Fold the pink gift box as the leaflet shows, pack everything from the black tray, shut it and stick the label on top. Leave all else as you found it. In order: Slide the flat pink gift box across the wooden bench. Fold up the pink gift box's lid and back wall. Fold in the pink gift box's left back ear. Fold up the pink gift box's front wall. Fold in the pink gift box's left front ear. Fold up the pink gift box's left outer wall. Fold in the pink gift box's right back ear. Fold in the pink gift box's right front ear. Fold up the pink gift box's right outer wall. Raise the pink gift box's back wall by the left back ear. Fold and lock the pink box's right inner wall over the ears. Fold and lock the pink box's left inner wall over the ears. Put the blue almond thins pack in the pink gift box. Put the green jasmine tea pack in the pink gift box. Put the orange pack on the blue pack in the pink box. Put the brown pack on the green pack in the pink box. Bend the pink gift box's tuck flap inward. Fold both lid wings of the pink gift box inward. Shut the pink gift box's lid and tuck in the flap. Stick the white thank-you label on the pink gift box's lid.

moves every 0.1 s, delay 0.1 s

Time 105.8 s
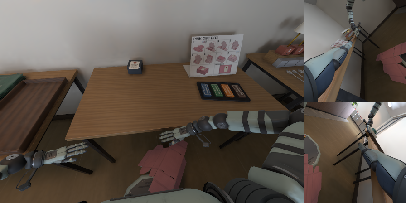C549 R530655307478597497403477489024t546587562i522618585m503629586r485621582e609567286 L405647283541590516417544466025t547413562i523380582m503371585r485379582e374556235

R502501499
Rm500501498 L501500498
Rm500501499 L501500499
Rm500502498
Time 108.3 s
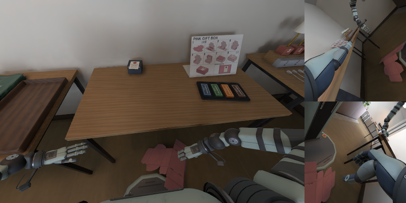C549 R546670287490599501403490476053t513506605i518572605m504571605r490572602e616572276 L404648283541590516417544466025t547413562i523380582m503371585r485379582e374556236

R493534484506488487500t500500499i500499500m500499500
R493535485506487487500t500505499i500497499m500498499
R494534485506488488500t500494500i500503500m500501500
R494535485506488488500e463530529
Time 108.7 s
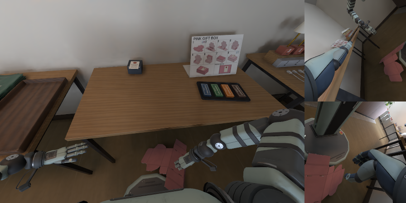C549 R545684281509599509410512459044t513512604i518568605m504569605r490571602e603578294 L404648283541590516417544466025t547413562i523380582m503371585r485379582e374556236

R493535484506488487500e460533526
R492536482507488487500e456538521
R490537480508488489500
R487539477509488489500
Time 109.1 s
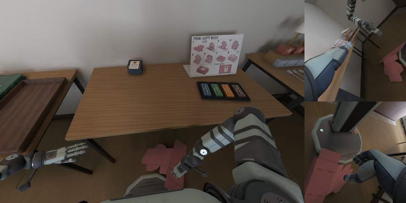C549 R543699275524595521423532445050t513508604i517570606m504570605r490571602e587591305 L405648282541590516417544466025t547413562i523380582m503371585r485379582e375556235

R483541475511490490500
R479542472512490492500e449555488
R477542470513491494500e453556477
R476540469514492495500e455553468
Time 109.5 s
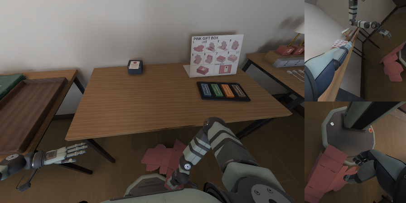C549 R537716266533586540438551440050t513508604i517570606m504570605r490571602e565613304 L405648282541590516417544466025t547413562i523380582m503371585r485379582e375556235

R475539469514492495500e457549460
R475539470514492495500e460545452
R479534474512493496500e467535454
R484527479509495497500e475524461
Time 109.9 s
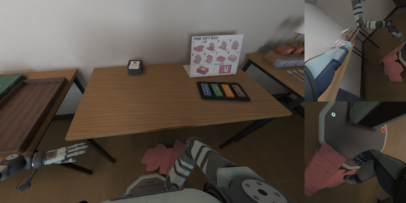C549 R527733254533573560450567445050t513508604i517570606m504570605r490571602e547634288 L405648283541590516417544466025t547413562i523380582m503371585r485379582e375556236

R490516488506497499500
R496507495
R500501499
hold
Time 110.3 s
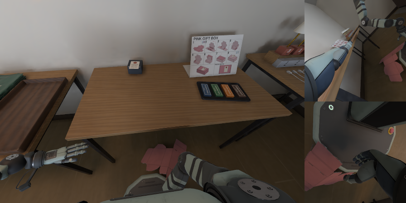C549 R522740249531566568454573450050t513508604i517570606m504570605r490571602e540641277 L405648283541590516417544466025t547413562i523380582m503371585r485379582e375556236

hold
hold
R501501500 L501500499
R501506500e501506500 L501505499e500506500
R500514499e501514500 L501513499e500515500
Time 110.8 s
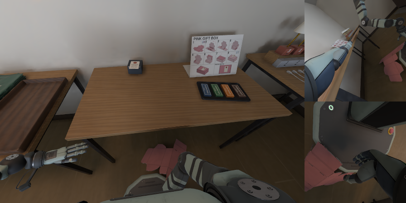C549 R522740249531566568454573449050t513508604i517570606m504570605r490571602e540641277 L405648283541590516417544466025t547413562i523380582m503371585r485379582e375556236

R500521499e500521499 L501521499e499522500
R500525500e498523498 L501525499e499526500
R501526500e498523498 L501525500e499526500
R501522500e500522500 L501522500e500523500
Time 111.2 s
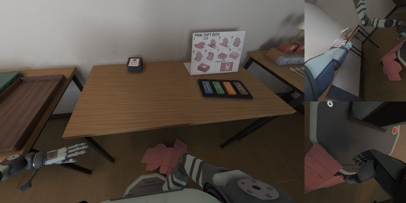C549 R522741249531566568454573449050t513508604i517570606m504570605r490571602e540641276 L405649283541590516417544466025t547413562i523380582m503371585r485379582e375557236

R500515499e502519503 L501514499e501517499
Re502511503
L501500499
hold
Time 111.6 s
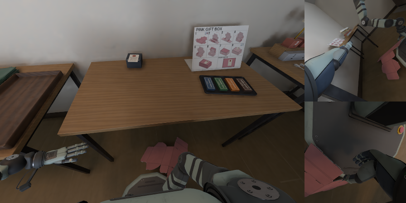C549 R522740249531566568454573449050t513508604i517570606m504570605r490571602e540641277 L405647282541590516417544466025t547413562i523380582m503371585r485379582e375556236

hold
hold
R506505502502499501500t500503500i500498500m500498500r500498500
R513511505503498501500t500502500i500500499m500499500r500496500
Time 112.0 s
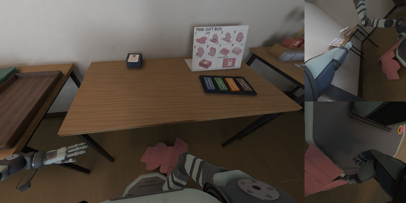C549 R522740249531566568454573449050t513508604i517570606m504570605r490571602e540641277 L405648283541590516417544466025t547413562i523380582m503371585r485379582e375556236

R517515506504498502500t500511499i500495499m500497499
R517515506505498503500t500501500i500499500m500498500r500499500
R515515507504498503500t500502500i500496500m500495500r500497500
R513514509503499502500t500504500m500499500r500496500
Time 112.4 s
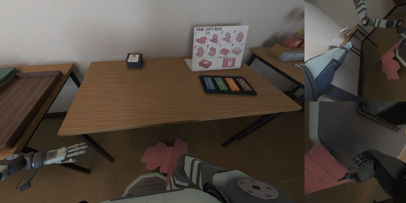C549 R528746251527563573454575452040t513514604i517567605m504568605r490568602e539641275 L405648283541590516417544466025t547413562i523380582m503371585r485379582e375556236

R510512510t501517497i500491499m500496499
R507511510501500500500t500501500i500498500m500498500
R505510511
R505510512
